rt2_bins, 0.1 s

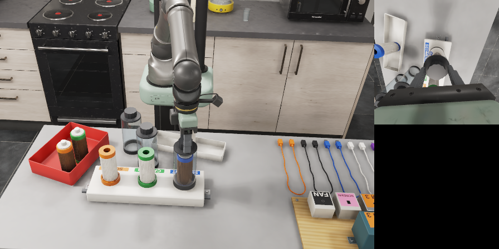R 649 126 211, 0 0 -100, 98 21 0, 55. Base. Camera 1514 161 911, -81 -3 -59, -5 100 2

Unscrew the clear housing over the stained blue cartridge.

0 128 128 128 128 128 85 126 128 128 128
